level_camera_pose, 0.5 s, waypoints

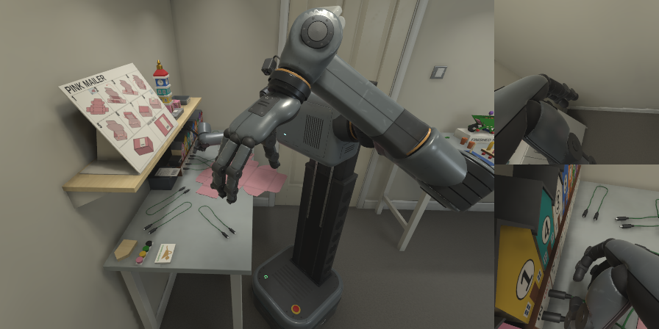R -316 685 1306, -48 87 -7, 23 20 95, 11, tips 17 28 107, 26 65 109, 6 44 72, -13 41 65. L 3 220 343, 0 100 0, 79 0 61, 96, tips 17 13 122, 29 -106 123, 6 -107 125, -18 -107 121. Base. Camera 743, 0 51 86, 100 0 0
R421671577452587493523520595011t500500500i500500500m500500500r500500500 L501555336500600500579500561096t500500500i500500500m500500500r500500500 B500500500

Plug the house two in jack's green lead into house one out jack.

R423670576452587493523520595011i500501500m500500502r500500501
